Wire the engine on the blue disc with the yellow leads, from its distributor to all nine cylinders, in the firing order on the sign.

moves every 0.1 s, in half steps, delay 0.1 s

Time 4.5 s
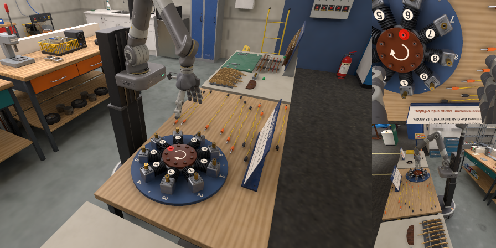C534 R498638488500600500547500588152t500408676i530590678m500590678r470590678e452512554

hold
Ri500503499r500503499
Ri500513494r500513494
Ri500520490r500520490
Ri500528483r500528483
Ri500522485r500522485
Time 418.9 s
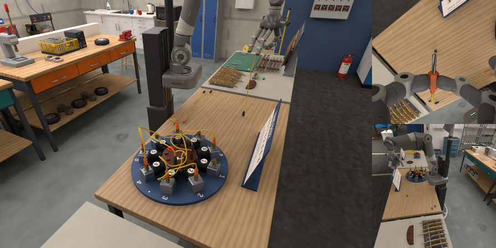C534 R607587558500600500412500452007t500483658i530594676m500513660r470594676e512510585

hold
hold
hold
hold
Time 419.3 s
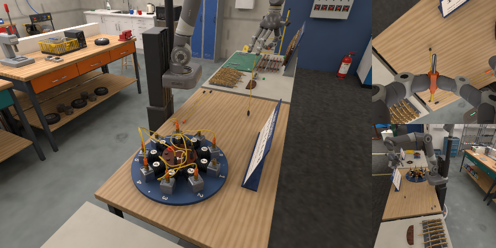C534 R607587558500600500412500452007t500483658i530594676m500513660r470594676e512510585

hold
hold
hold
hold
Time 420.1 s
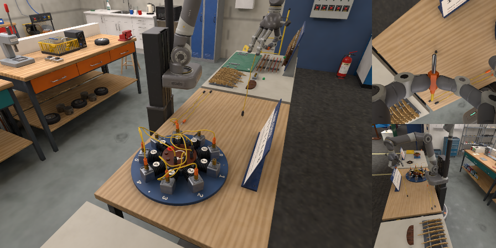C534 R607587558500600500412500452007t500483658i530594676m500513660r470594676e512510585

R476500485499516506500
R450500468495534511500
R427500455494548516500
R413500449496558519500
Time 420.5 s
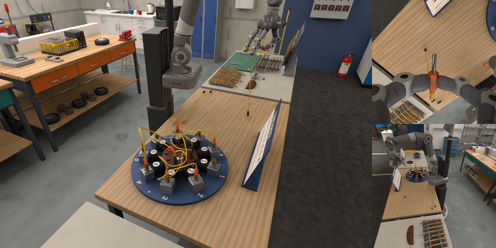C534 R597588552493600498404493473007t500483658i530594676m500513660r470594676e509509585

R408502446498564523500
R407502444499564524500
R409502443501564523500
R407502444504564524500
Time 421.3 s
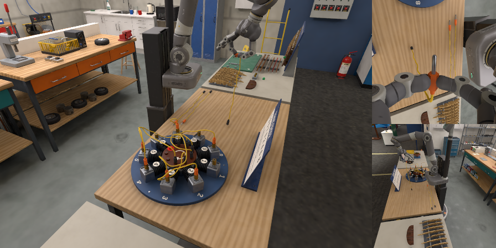C534 R555590528471593524428462559007t500483658i530594676m500513660r470594676e505509579

R400536451506538501500
R404546453501526497500
R405552455498520494500
R407554458494516492500
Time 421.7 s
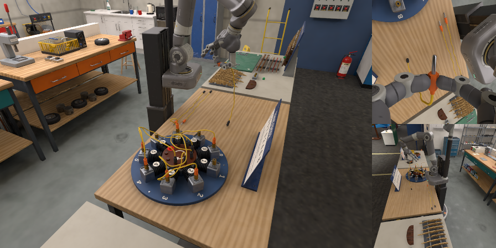C534 R534600517479592533443462573007t500483658i530594676m500513660r470594676e501508577

R407556458493514490500
R406556459493514490500
R407556461492514491500
R410558462492512491500
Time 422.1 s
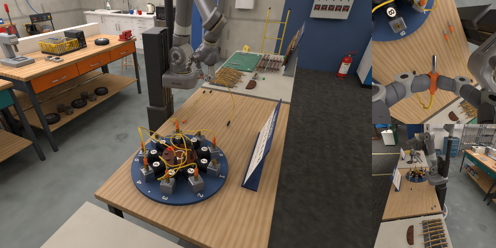C534 R513612508490595530450469581007t500483658i530594676m500513660r470594676e497508576

R408560463491510494500
R407560466489508495500
R410562469485506496500
R409564472482504495500
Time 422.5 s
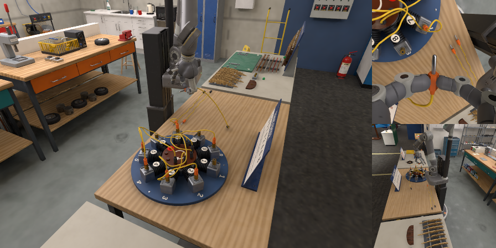C534 R493626501497597524454477586007t500483658i530594676m500513660r470594676e500509569

R410566476482502498500
R411568478480500499500
R413568478480498499500
R417570481480498499500e496514450
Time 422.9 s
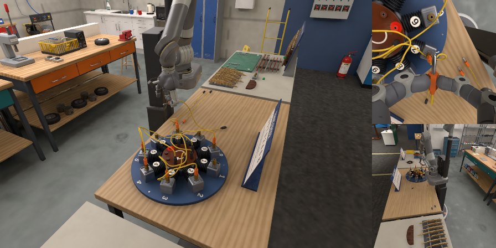C534 R473642496500599511454490588007t500483658i530594676m500513660r470594676e502512560

R428574483484500501500e492520441
R438578483487500502500
R451578484488498501500
R462578487
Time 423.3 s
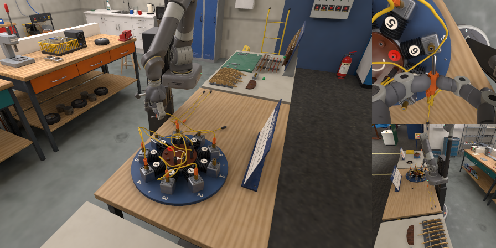C534 R458659492500600502454499589007t500483658i530594676m500513660r470594676e499518545

R472578490496500501500
R479576490
R486564490
R491548494
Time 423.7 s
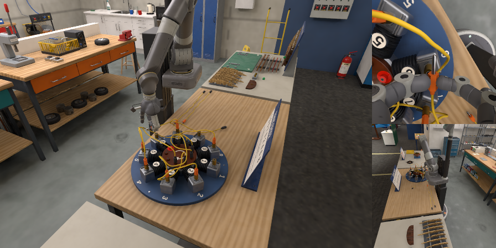C534 R453675490500600500454500589007t500483658i530594676m500513660r470594676e495527530

R496526498
hold
hold
Rt500506497m500490495
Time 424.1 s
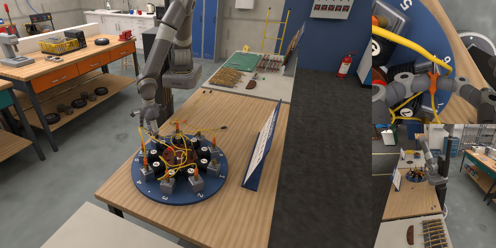C534 R452678490500600500454500589007t500483658i530594676m500513660r470594676e494528528

hold
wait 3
R502504499
R502508496
R502512496
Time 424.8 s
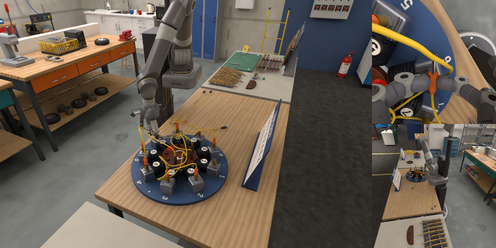C534 R452679489500600500454500589007t500483658i530594676m500513660r470594676e494529527

R502514496500498500500
R502516499
R503520501
R503520501
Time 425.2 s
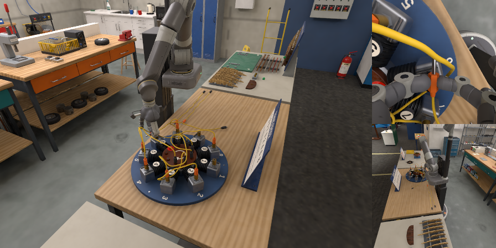C534 R452681489500600500453500588008t500483657i530594676m500515660r470594676e493530525

R504520502
R506516501
R506512501
hold
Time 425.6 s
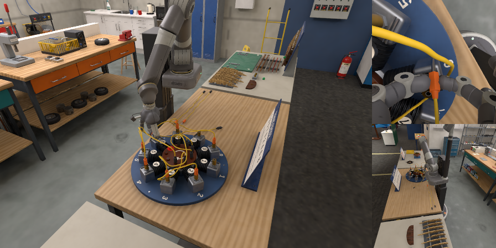C534 R452684489500600500453500588009t500483657i530594676m500515661r470594676e492532523

hold
R506502501
hold
Rt500507497i500501500m500487493r500501500
Rt500513493i500506498m500476486r500506498
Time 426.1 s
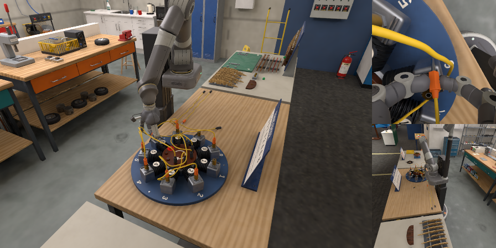C534 R452685489500600500453500588009t500483657i530594676m500515661r470594676e492532523

Rt500521487m500465474
Rt500524484i500502499m500461469r500502499
Ri500498501r500497501
R502498499i500497502
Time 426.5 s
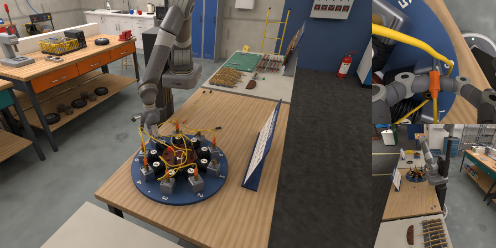C534 R452685489500600500453500588008t500484657i530599674m500515660r470599674e492532523

R498494497i500497501r500497501
R497480495506500494500i500497501r500498501
R499464496511498483500e483492507
R507454496513496477500e474492508
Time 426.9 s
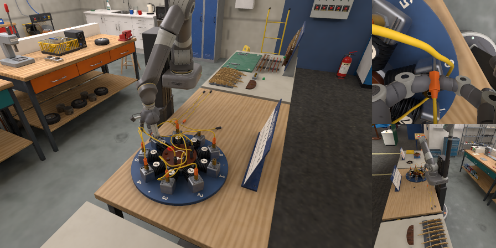C534 R452682488504600503453500588008t500484657i530595676m500515660r470596676e491531524

R509450499517496475500e475498502
R514454500524496467500
R518466502528496460500
R516482506527496458500
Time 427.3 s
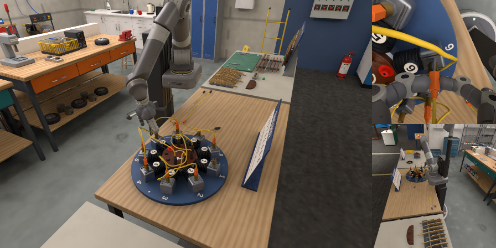C534 R456671488525595517450497587008t500484657i530595676m500515660r470595676e484534522

R514496507525496462500
R511500505517498474500
R504502502507500488500
R501500502
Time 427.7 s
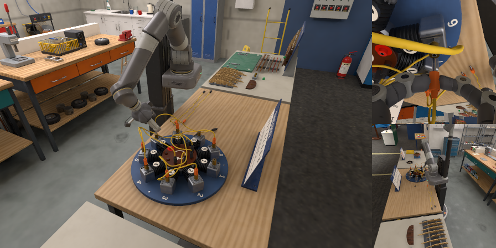C534 R458670489544584531448496585008t500484657i530595676m500515660r470595676e477541516

hold
hold
hold
hold
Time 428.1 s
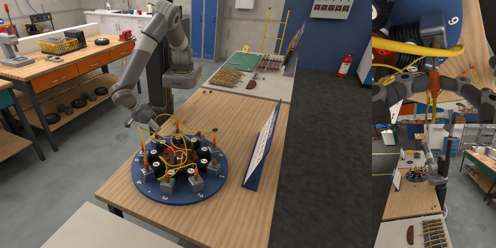C534 R459670490545583532448496585008t500484657i530595676m500515660r470595676e476541516

hold
hold
hold
hold
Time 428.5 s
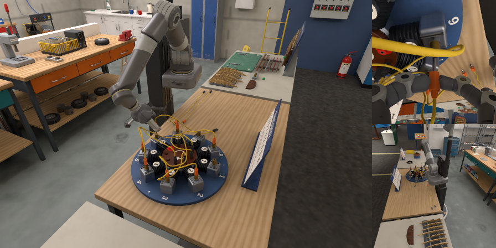C534 R459670490545583532448496585008t500484657i530595676m500515660r470595676e476541516

hold
R500502500500498500500
R498508501500496500500
R499510503500494500500
R500510500
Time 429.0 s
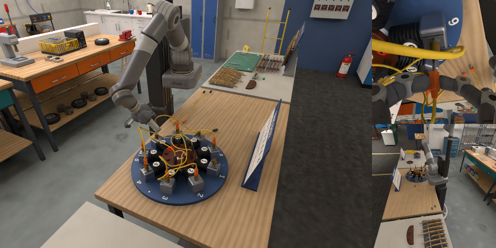C534 R458671490544583533446496584008t500484657i530595676m500515660r470595676e476542515

R500510500498498501500
R500512500
R501512502
R501512502
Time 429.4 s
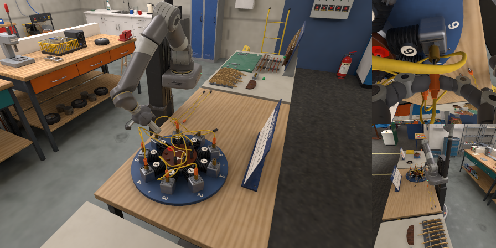C534 R458674490544584533444496583008t500484657i530595676m500515660r470595676e476543514

R500510500
R500508500
hold
hold
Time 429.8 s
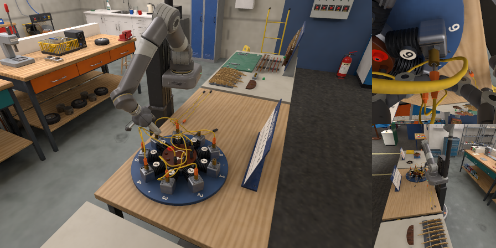C534 R458675490544584533444496583008t500484657i530595676m500515660r470595676e476544513

hold
R503504501
R502508499
R500512500
R501512502
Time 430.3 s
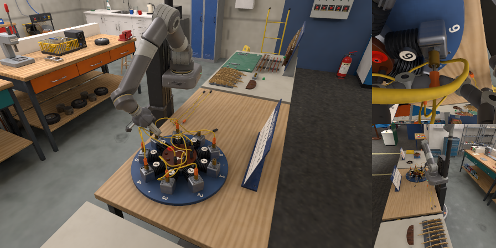C534 R458676490543584533444496583008t500484657i530595676m500515660r470595676e476545512

R501514502
R500518500
R502518499
R500516500
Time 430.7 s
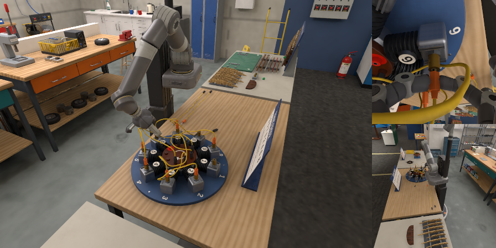C534 R458678490544584533445496583008t500484657i530595676m500515660r470595676e476546511

R500516500
R500518500
R500520500
R500524500
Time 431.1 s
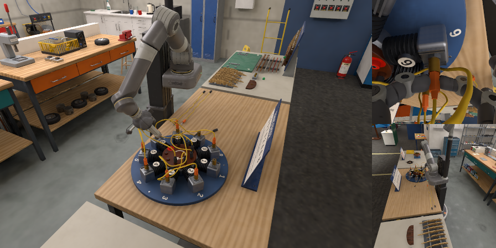C534 R458680490544584532445497583008t500484657i530595676m500515660r470595676e476547511

R499500498
R499500498
hold
hold
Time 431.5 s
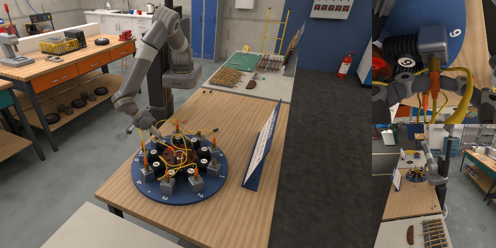C534 R458679490543584533445496583008t500484657i530595676m500515660r470595676e476547511

hold
hold
R500500500
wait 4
Rt500513493m500477487
Rt500499500m500499500
Rt500498500m500501500
Rt500497500m500502500
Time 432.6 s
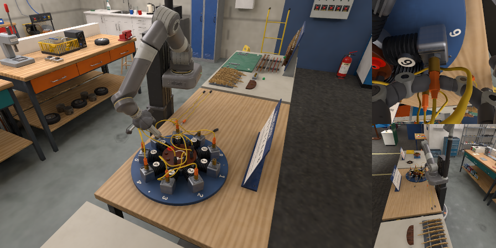C534 R458679490543584533445496583010t500483658i530595676m500516661r470595676e476547511

Rt500497500m500503500
Rt500493500i500509496m500507499r500508496
Ri500519490r500517491
Rt500496500i500520489m500504499r500517490
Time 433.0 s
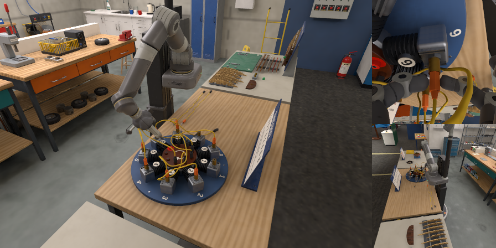C534 R458679490544584533444496583020t500478657i530599674m500521660r470599674e476547511

Ri500516489m500501500r500516489
Ri500511491r500514489
R496496498i500505496m500499500
R492490496i500510491
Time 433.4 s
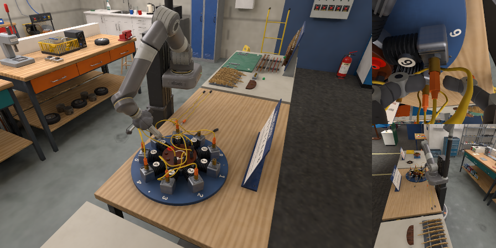C534 R458679490544584533444496583025t500475657i530616664m500523660r470619661e476547511

R483476489497500499500i500509492r500504497
R471458481491500501500i500505496
R461440473482500502500i500505496
R455428472473502503500i500503497
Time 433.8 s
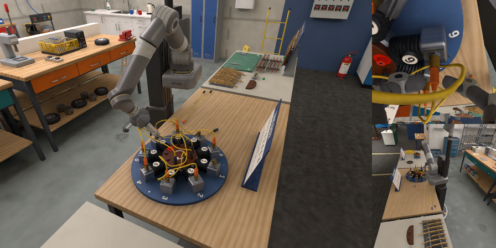C534 R453672486543586529444500583024t500475657i530623659m500522660r470625657e474542515

R461420473469502508500
R474412476469502518500
R503416486476504528500i500503497e548418590
R535432503486504536500i500504496e559422603
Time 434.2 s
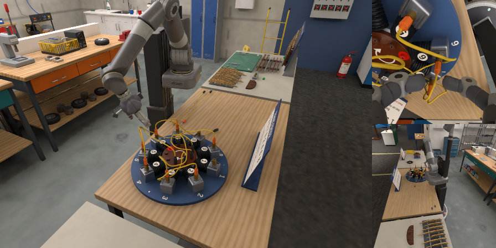C534 R446654480534594508445513582024t500475657i530622660m500522660r470625657e479526532

R552444513491504540500e556430609
R558456514494502538500e551446598
R552466513498500533500e544466577
R533482507500500522500
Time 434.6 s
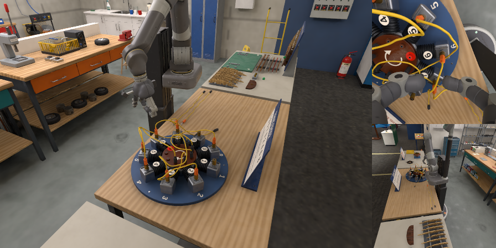C534 R456643483507600500444504583024t500475657i530622659m500522660r470625657e490513553

hold
hold
hold
hold
